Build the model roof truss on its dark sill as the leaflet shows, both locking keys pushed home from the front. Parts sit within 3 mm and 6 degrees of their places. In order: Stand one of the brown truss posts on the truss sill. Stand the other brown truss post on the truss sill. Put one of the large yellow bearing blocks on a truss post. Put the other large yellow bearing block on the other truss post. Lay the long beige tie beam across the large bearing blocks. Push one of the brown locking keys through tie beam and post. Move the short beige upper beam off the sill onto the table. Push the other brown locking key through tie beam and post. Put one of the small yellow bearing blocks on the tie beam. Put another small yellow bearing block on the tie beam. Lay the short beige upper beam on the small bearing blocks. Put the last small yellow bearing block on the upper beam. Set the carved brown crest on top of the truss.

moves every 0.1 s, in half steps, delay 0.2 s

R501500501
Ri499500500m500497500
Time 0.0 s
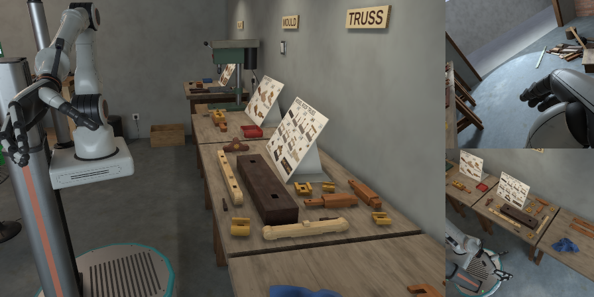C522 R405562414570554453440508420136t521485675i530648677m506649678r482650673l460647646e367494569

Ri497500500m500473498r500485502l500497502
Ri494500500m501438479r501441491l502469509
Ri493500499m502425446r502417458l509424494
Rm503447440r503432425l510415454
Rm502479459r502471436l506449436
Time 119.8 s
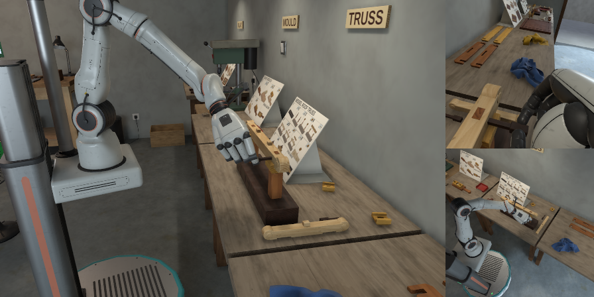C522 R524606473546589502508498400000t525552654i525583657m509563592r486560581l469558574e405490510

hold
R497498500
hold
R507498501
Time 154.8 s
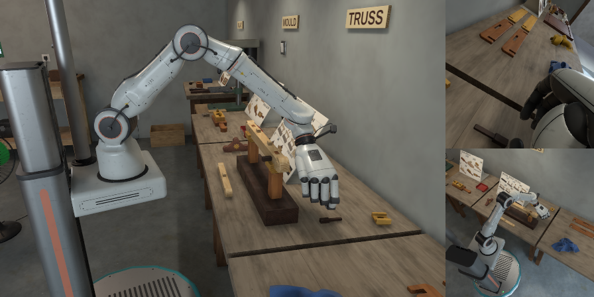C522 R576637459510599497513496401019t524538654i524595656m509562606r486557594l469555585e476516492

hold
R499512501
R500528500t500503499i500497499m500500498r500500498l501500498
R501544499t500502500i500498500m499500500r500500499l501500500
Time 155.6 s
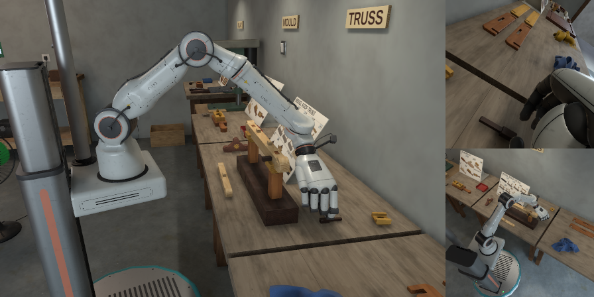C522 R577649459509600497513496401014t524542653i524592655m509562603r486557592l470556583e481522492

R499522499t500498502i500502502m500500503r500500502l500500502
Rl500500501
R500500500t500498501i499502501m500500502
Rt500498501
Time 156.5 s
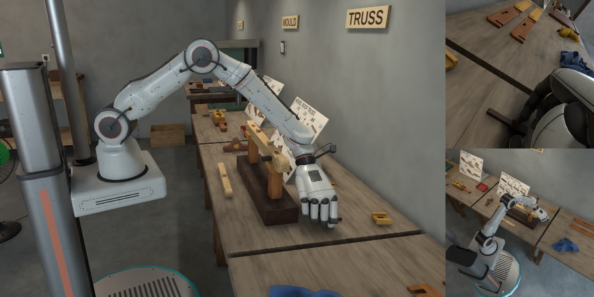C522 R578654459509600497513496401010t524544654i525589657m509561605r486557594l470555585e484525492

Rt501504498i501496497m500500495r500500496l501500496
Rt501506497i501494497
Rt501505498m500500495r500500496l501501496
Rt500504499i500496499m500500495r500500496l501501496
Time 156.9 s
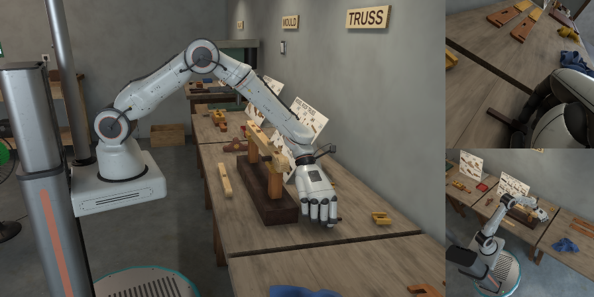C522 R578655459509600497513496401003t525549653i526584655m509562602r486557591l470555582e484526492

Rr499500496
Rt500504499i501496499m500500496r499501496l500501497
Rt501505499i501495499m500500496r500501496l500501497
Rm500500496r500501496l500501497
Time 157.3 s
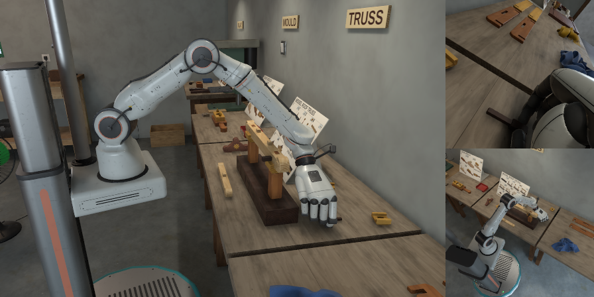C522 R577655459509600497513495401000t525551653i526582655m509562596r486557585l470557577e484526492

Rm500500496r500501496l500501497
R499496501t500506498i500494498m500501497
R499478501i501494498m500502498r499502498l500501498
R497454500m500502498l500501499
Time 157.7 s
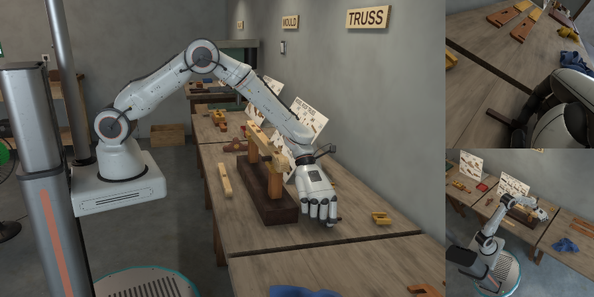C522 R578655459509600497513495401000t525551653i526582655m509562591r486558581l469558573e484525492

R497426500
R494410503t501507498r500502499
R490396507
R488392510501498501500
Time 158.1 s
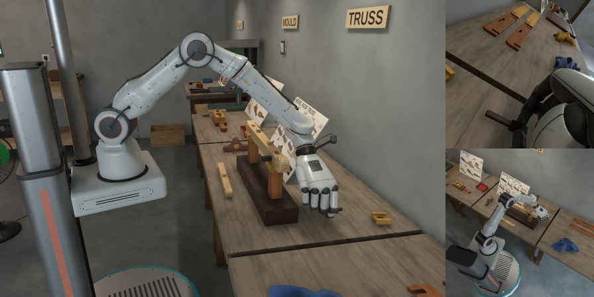C522 R577641459510599497513495401000t524552654i526582656m509564589r486560580l469559572e478518492

R484392515
R478392518
R471396522500500503500
R467398527
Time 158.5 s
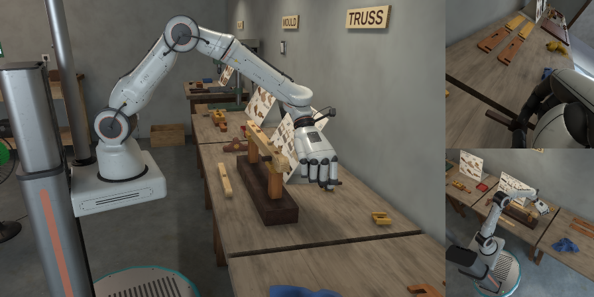C522 R575621462510599497514496401000t524552654i526582656m509564589r486561579l469559572e470510492

R461404532
R456408538
R449412546
R444422549
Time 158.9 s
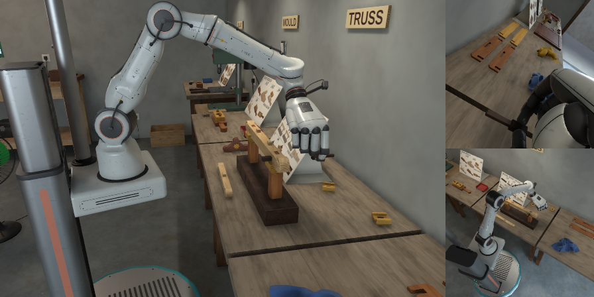C522 R566597469510600497514496401000t524552654i526582656m509564589r486561579l469559572e454499494

R435430555
R430436560
R426446565
R422456566
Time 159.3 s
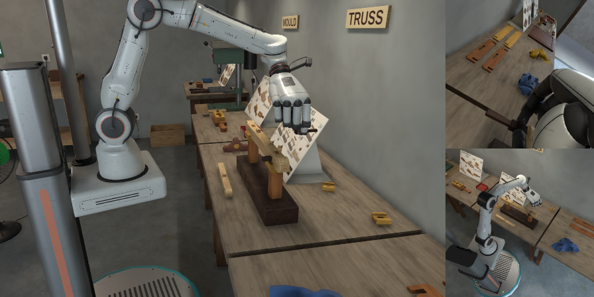C522 R553581480510599497514496401000t524552654i526582656m509564589r486561579l469559572e439492496

R420468568
R420478571
R419488572
R419496572
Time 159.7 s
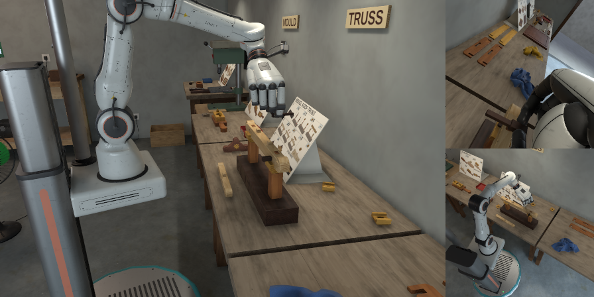C522 R536574495510599497514495401000t524552654i526582656m509564589r486561579l469559572e425489496

R419504572
R420512573
R423520573
R425530575
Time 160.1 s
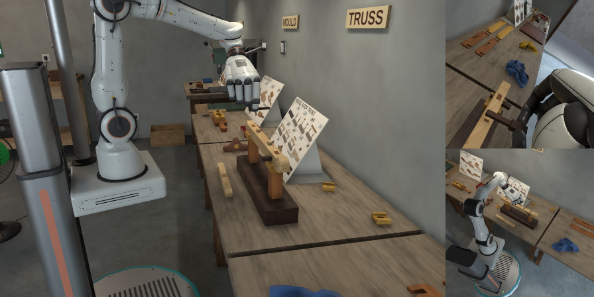C522 R521574509510599497514495401000t524552654i526582656m509564589r486561579l469559572e418488494

R426538573
R430546572
R436556572503502503500
R444564568
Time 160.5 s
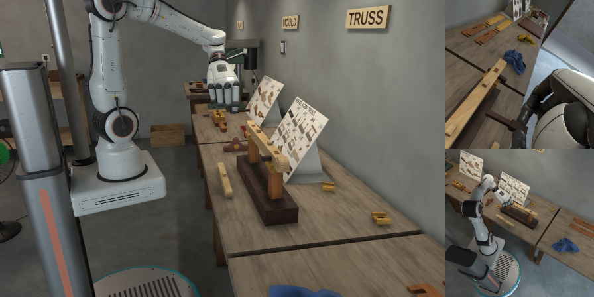C522 R505580524510599497514495401000t524552654i526582656m509564589r486561579l469559572e415488494

R461574565
R479580560
R513574548
R539558534504502501500
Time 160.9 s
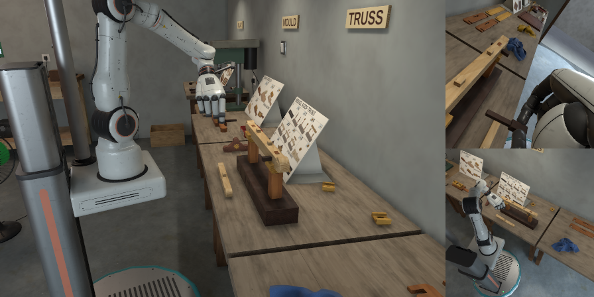C522 R495597541509599496513495401000t524552654i526582656m509564589r486561579l469559572e421489504

R547536520
R543516510
R526504502t502506498
R508500500501498499500
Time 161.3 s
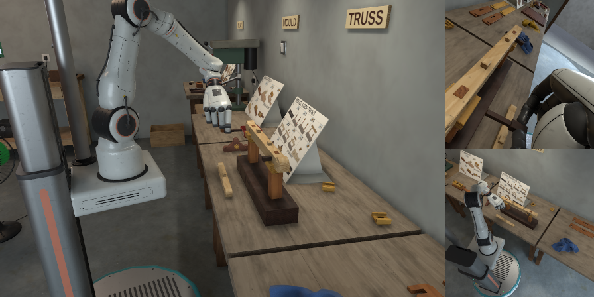C522 R503606546509600497512496401000t524552654i526582656m509564589r486561579l469559572e429492512

hold
hold
hold
hold
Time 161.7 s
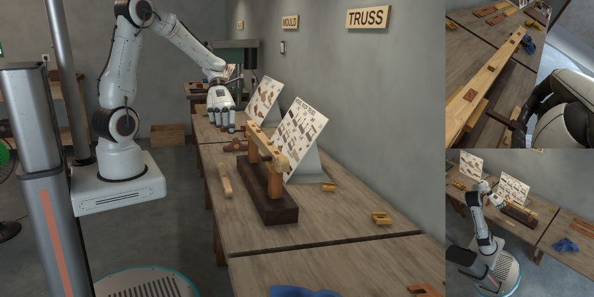C522 R505606546509600497513496401000t525552654i526582656m509564589r486561579l469559572e430493513

R500498497
hold
hold
R500500497
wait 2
R504498498
R511498500503500500500
R514498500
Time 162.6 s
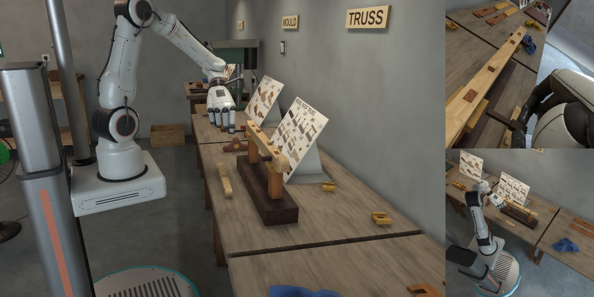C522 R505606546509600498513496401000t525552654i526582656m509564589r486561579l469559572e430493513

R514498500503500503500
R511498500
R508498500
R504498498
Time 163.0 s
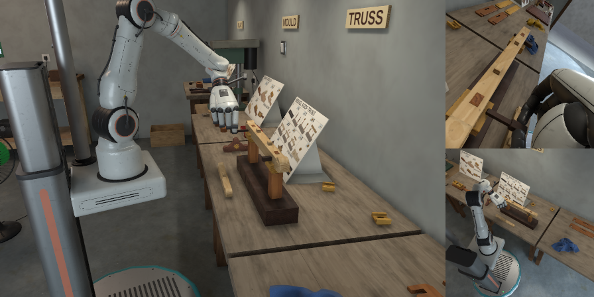C522 R508606547508600499513498401000t525552654i526582656m509564589r486561579l469559572e432493513

R506498500500500497500
R507498498
R507500498
hold
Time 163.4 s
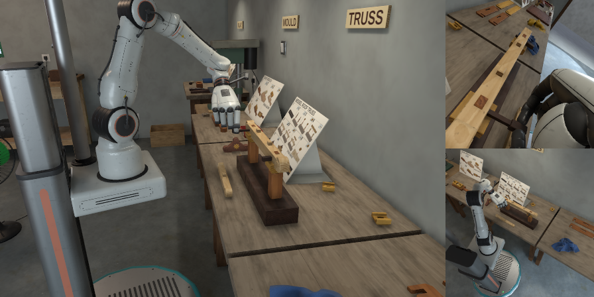C522 R510606547509600499513498401000t525552654i526582656m509564589r486561579l469559572e433493514

hold
R499498499
hold
R501498499
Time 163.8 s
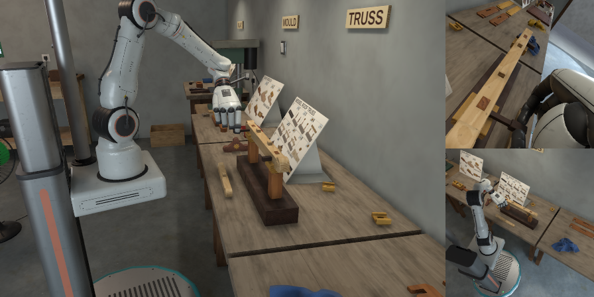C522 R510606547509600499513498401000t525552654i526582656m509564589r486561579l469559572e433494514

R514498500
R526498502
R533500503
R533500503
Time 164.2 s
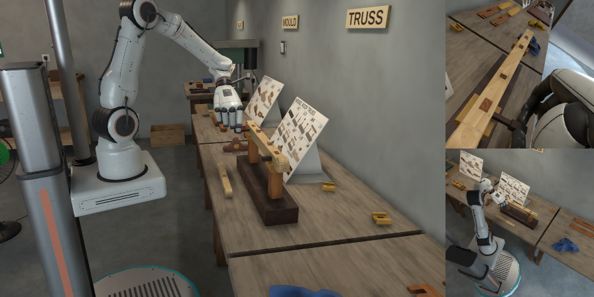C522 R513606547509600499513498401000t525552654i526582656m509564589r486561579l469559572e435494515

R524498501
R516498501
R511498500
R508498500
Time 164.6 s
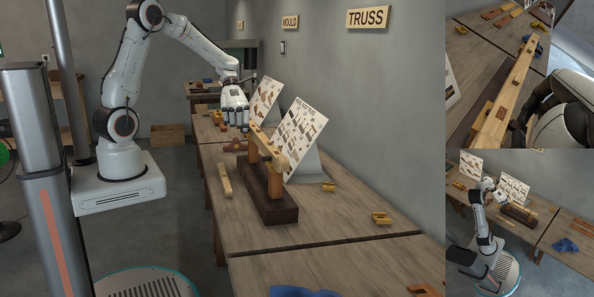C522 R519606548508600499513498401000t525552654i526582656m509564589r486561579l469559572e438496517

R504498498
hold
hold
hold
Rt501503499i500497499
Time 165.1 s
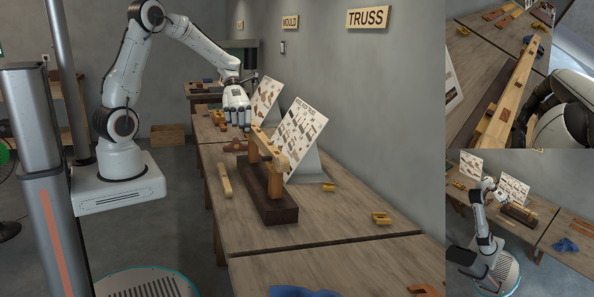C522 R520606549509600499513498401000t525552654i526582656m509564589r486561579l469559572e439496518

Rt499500500i500499500
Rt500499500i500501500
Rt500499500i500502500
Rt501498500i500502500
Rt501497500i500503500
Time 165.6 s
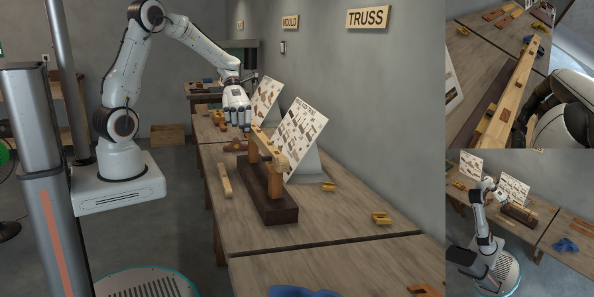C522 R520606549509600499513498401002t524550655i526583656m509564589r486561579l469559572e439496518

Rt500491500i499508500m500498506r500498505l501498504
Rt499491500i498508500m500497510l500498504
Ri499506500m500499512r500498510l501497508
Rm500500509r500498507l500499505
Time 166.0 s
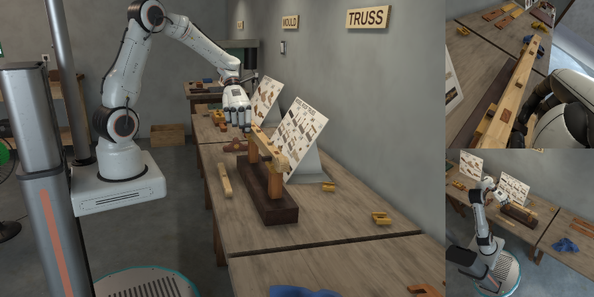C522 R520606549509600499513498401011t525544655i525590656m509562592r486560582l469558574e439496518

Ri500501500m500501506r500500505l501500504
Rr500500503l501500502
Rr500500503l501500502
Rm500500501l500500502
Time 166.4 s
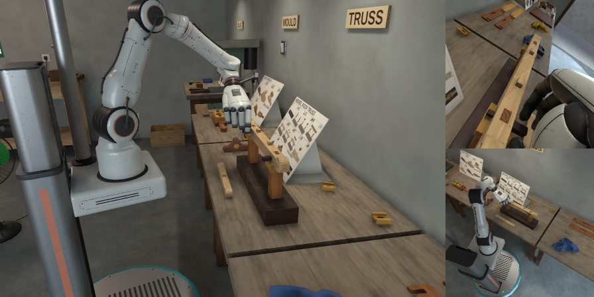C522 R520606549509600499513498401017t524539655i524594656m509562604r486558590l469556581e439496518

Rr500499502l500500502
hold
R499490499l501499501
R497474497500498500500
R496458499
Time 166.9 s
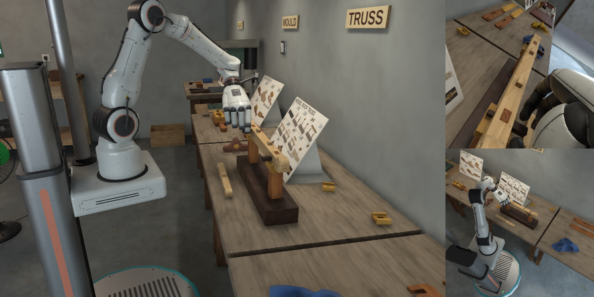C522 R520606549509600499513498401017t524539655i524594656m509562605r486557594l469556584e439496518

R496448499
R496448499
R497458497500502500500
R497476497
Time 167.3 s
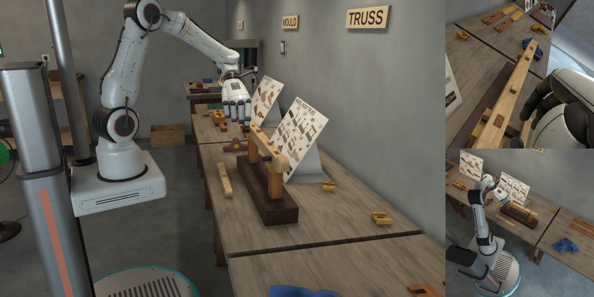C522 R520597549509600499514498401017t524539655i524594656m509562605r486557594l470555584e435494514

hold
hold
R499498499
hold
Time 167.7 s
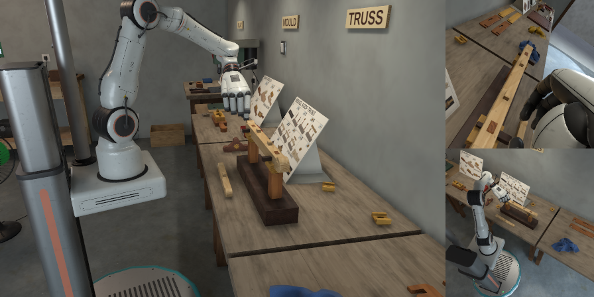C522 R519592549509600499513498401017t524539655i524594656m509562605r486557594l470555584e435494514

R500498497t500499502i499502503
Rt500491511i497513513
Rt499472521i496533521
Rt500460519i498544515
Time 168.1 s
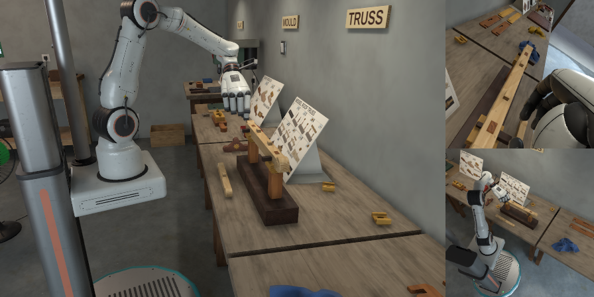C522 R519592549509600499513498401023t524537659i523599663m509562605r486557594l470555584e435494514

Rt500460508i501535504
Rt498475500i502515499
Ri501507499
Rt498495498
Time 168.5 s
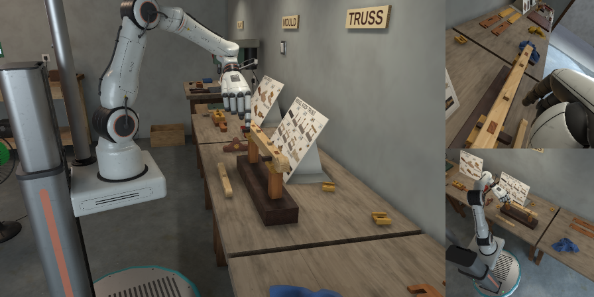C522 R519592549509600499513498401093t523489677i521645677m509562605r486557594l470555584e435494514

hold
hold
Rt500499500
hold
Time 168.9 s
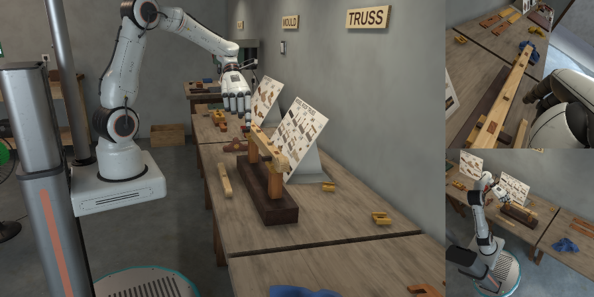C522 R519592549509600499513498401099t521485675i522647677m509562605r486557594l470555584e435494514

hold
hold
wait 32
R497478497t500509501i500495501
R496454499t500515501i500490501
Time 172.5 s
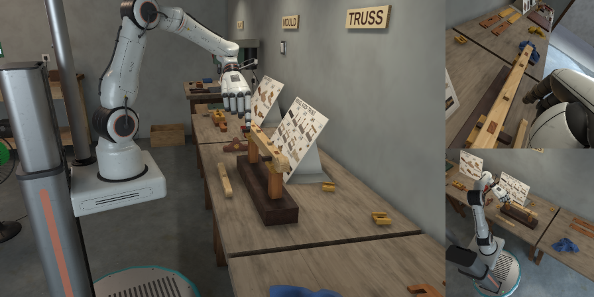C522 R519592549509600499513498401099t521484675i522647677m509562605r486557594l470555584e435494514

R496430502499498501500t500515501i500489501
R496418507497496503500t500512500i500491499
R498420523495488509500t500513500i500491499
R501436537489480515500t500513500i500490500
